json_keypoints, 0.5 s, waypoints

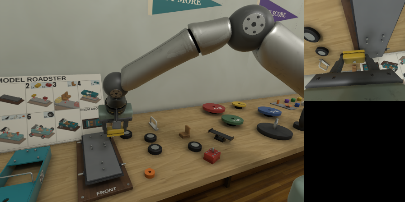R 517 -507 938, -6 -47 -88, 99 -11 0, 63. Base. Camera 638 93 1250, -39 -87 -31, -91 40 3
{"arm": {"points": [523.4, -450.6, 1043.4, 475.1, -502.5, 937.9, 558.0, -511.8, 937.6]}, "base": [0.0, 0.0, 0.000]}

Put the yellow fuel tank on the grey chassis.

{"arm": {"points": [585.4, -498.6, 1036.3, 545.9, -555.3, 930.8, 623.8, -556.6, 931.1]}, "base": [-0.2, 0.0, 0.000]}
